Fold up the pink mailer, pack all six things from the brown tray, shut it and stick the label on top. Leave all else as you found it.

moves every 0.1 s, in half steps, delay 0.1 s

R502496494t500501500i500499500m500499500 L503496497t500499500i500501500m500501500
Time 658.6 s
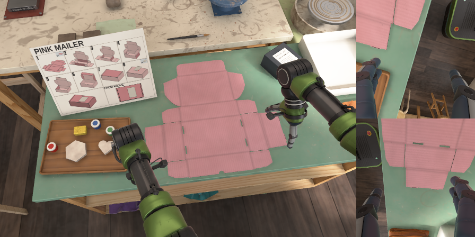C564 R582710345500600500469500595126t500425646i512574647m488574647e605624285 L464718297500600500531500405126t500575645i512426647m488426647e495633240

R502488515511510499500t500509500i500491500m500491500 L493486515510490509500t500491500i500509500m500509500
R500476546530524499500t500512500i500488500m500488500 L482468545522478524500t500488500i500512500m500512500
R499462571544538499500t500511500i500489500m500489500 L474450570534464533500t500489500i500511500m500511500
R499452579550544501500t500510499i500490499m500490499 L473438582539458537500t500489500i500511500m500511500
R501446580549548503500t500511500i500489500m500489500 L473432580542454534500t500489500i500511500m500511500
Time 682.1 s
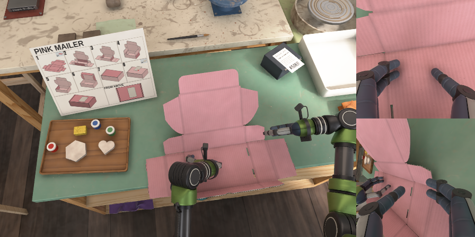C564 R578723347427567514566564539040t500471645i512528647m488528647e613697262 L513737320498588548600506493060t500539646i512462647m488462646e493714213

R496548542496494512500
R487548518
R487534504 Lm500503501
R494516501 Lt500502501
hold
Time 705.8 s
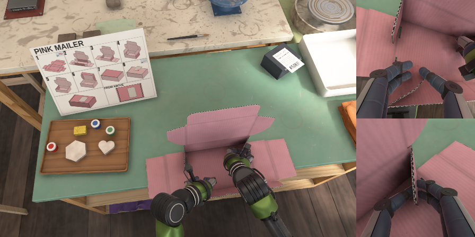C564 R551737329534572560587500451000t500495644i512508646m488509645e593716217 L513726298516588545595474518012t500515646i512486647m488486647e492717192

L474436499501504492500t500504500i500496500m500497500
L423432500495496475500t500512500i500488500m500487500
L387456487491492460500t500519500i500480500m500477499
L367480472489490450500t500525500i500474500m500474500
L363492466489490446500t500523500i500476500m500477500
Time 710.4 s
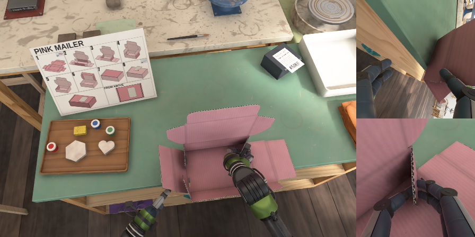C564 R550737329533573560587500451000t500495644i512508646m488508645e593716217 L478736287545559567545420540092t500556646i512446647m488446647e502716178

L522454513489510494500t500502499
L527468508487506478500
L528478504484502468500t500506499i500496500m500496500
L530486500481498459500
L530488500482496457500t500506499
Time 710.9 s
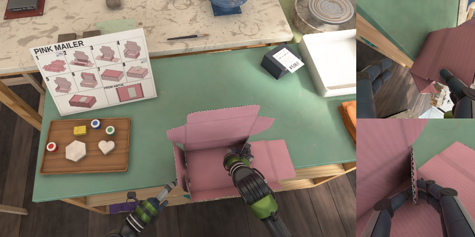C564 R550737329533573560587500451000t500495644i512508646m488508645e593716217 L483726289554561558541420544094t500557645i512446647m488446647e498717181

L533490498482496455500
L533490498482496457500t500505500i500497500m500497500
L533490498482496457500
L532490500481496459500
L538492505486492472500
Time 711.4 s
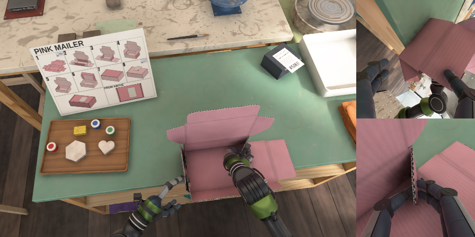C564 R550737329533573560587500451000t500495644i512508646m488508645e593716217 L491723288571548552512419557106t500564645i512441647m488441647e499717179

L547496510490490487500
L543500514496488501500t500499500
L532500514501490510500t500496500i500502499m500502499
L520500517504492517500t500494500
L514502518504494519500t500494501i500502500m500503500
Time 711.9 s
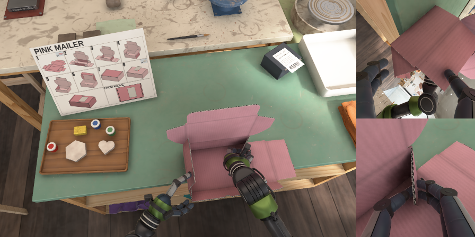C564 R550737329533573560587500451000t500495644i512508646m488508645e593716217 L500722290571545555501422562104t500563645i512441647m488441647e501715172

L510502517503494521500t500482502i500512501m500512501
L508504517501494522500t500477501i500517501m500518501
L508504517501494522500t500468498i500524500m500524500
L510504517499494524500t500470496i500522499m500523499
L510504517499492524500t500485498i500513499m500511499
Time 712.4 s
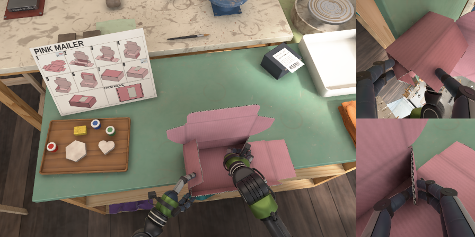C564 R550737329533573560587500451000t500495644i512508646m488508645e593716217 L502722293561553559509421561070t500542646i512454647m488457647e500715171

L510502519497492524500t500498500i500507500m500501500
L511504522497492526500t500507502i500505500m500496501
L511506522494494527500t500508501m500497500
L513508522490492531500t500515501i500499500m500491500
L513510520483490534500t500508500i500505499m500496499
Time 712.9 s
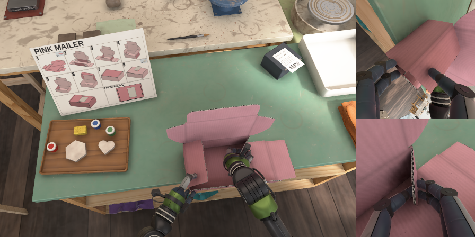C564 R550737329533572560587500451000t500494644i512508646m488508645e593716217 L503722295546565560521426564058t500534646i512455647m488463647e498715170

L513512520479492534500t500509500i500504500m500495500
L512514518476496531500t500499500i500501500m500500499
L510516515474502527500t500492499i500504500m500505499
L506518513473506523500
L503516508478506517500m500505500
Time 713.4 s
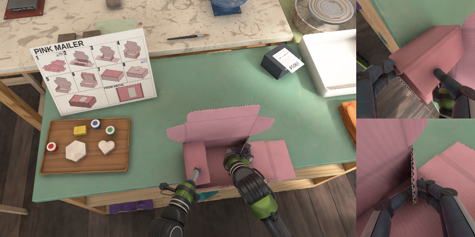C564 R550737329533572560587500451000t500494644i512508646m488508645e593716217 L505724298525583550534444575070t500542645i512452646m488458646e493716176

L499514506482506512500
L499514504485504510500
L500514502487504508500
L500512500487504508500t500494500i500506500m500504500
L498512500487506508500
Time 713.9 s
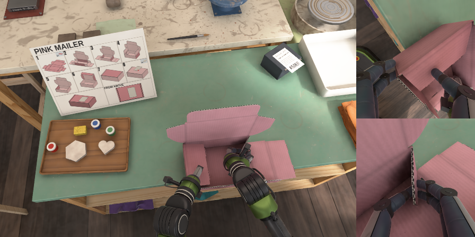C564 R550737329533573560587500451000t500494644i512508646m488508645e593716217 L505727298517591537542459581063t500538645i512455646m488462646e492717184

L498514500485504508500t500494500m500504500
L498514500485504506500t500494500m500503500
L498514498485500506500
L496514497485498506500
L496514497485498504500i500502500
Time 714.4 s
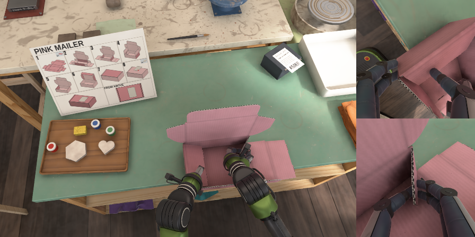C564 R550737329533573560587500451000t500494644i512508646m488508645e593716217 L505729297513595528546470583055t500535645i512459646m488466646e492717190

L494514497487496504500m500501500
L495514495
L495514495
hold
L496508497
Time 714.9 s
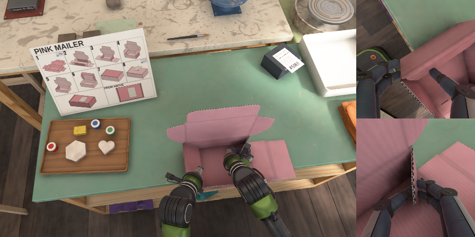C564 R550737329533573560587500451000t500494644i512508646m488508645e593716217 L504730297510597522546476586054t500535645i512461646m488467646e492717191

L496506499498500498500
hold
hold
hold
R498502502500500500500 L498502502500500500500t500493499i500504500m500503500
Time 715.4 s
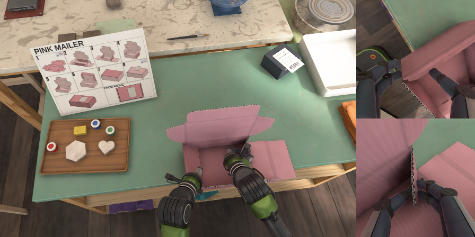C564 R550737329533573560587500451000t500494644i512508646m488508645e593716217 L504731296511597522545475586054t500535645i512461646m488467646e492717191

hold
Li500503500
L498500498
R502502498 Lt500495500i500503500m500503500
R504508497 L501500494t500494500
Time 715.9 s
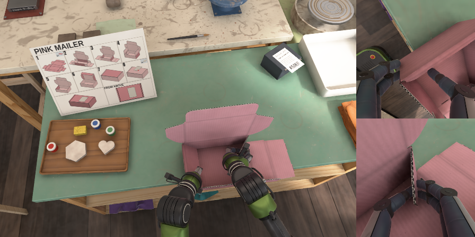C564 R550737330534572560587500451000t500494644i512508646m488508646e593716217 L504731297511597523546475585048t500532645i512464646m488470646e492718191

R505520493496500503500 L501502490498498502500
R508530489494500503500 L502502488496498501500t500494499i500503500m500503500
R508532489 L501502490
Lt500494499i500503500m500503500
Lt500494499i500503500
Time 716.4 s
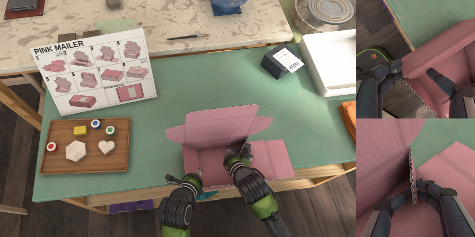C564 R550737329532573560588501452000t500494644i512507645m488507645e593716217 L504731295510597522545476586042t500530645i512466646m488474646e492717190

hold
hold
hold
hold
L501504492507512511500
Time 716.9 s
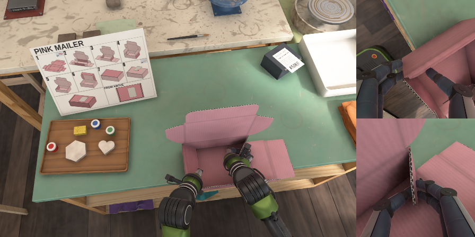C564 R550737329532573561588501452000t500494644i512507645m488507645e593716217 L504731295510597521545476586040t500528645i512467646m488475646e492717190

L502506484513524520500
L505506478516532528500t500494500i500503500m500501500
L503506478518534529500m500502500
L502506482518534531500i500502500
L502508488515530524500t500494499i500503500m500503500
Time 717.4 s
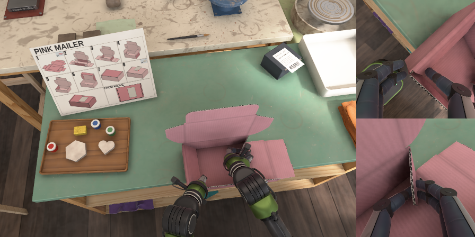C564 R550737329532573561588501452000t500494644i512507645m488507645e593716217 L505732292498595532567477571035t500526645i512470646m488477646e492717182

L501504494510518515500t500494499
Lt500494499i500503500m500502500
Lt500494499m500502500
Lt500494499i500502500m500502500
R500500500500500500500 L500500500t500494499i500502500m500502500
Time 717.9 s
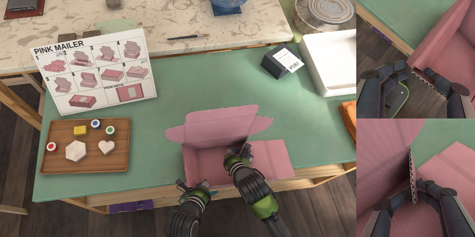C564 R550737329532573561588501452000t500494644i512507645m488507645e593716217 L505732291494593537574479564030t500524645i512473646m488479646e491717180

Lt500494499m500502500
Lt500494499i500502500m500502500
Lt500494499i500502500
Lm500502500
R502506498 Lt500494498i500503499
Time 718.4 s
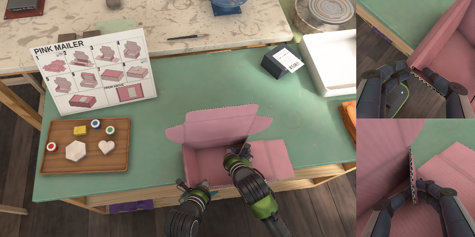C564 R550737329532573561588501452000t500494644i512507645m488508646e593716217 L505732291494593537574479564025t500521645i512475646m488482646e491717180

R504518497496502501500 L498500498502504502500m500502499
R505530493494502501500 L498502498505508507500i500503499
L498504498512518516500t500495499
R505530493 L498506498517528524500t500494499i500503500m500501500
L499508496518534529500t500493498i500504499m500502500
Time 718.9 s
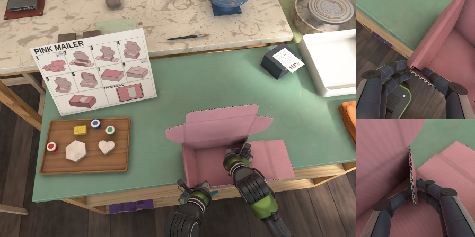C564 R550737329533573560587501451000t500494644i512507645m488507645e593716217 L504732291492591541579481558023t500520645i512476646m488484645e491717179

R505530495 L498510498518536531500t500492498
L497514504518536531500
L494514515522538533500t500491498i500504499m500503500
L494514531524540535500i500505499m500504499
L491512549525542538500t500490497m500505499
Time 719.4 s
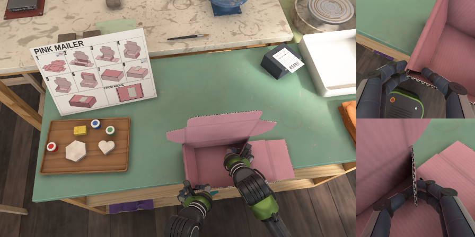C564 R551735329533572561587501451000t500494644i512508645m488507645e593716217 L504732293487585552590489541023t500519645i512476646m488483645e491716176

L490512563525542538500t500490497i500507499m500506499
L488512573526540536500i500509498
L490514575t500490497i500510497m500509498
L492516576
L492518576t500491497i500514496m500515497
